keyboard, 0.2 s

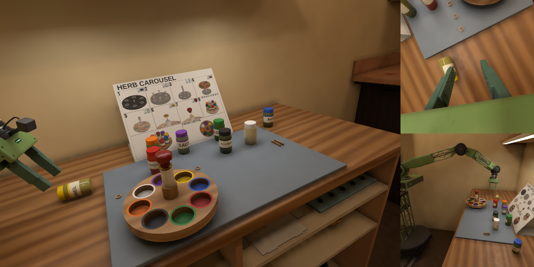R -391 266 433, 45 89 11, 25 -1 -97, 55. Base. Camera 372, -4 39 92, 99 11 0

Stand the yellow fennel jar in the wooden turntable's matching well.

> a7 f15 w33 i2 q4 l5
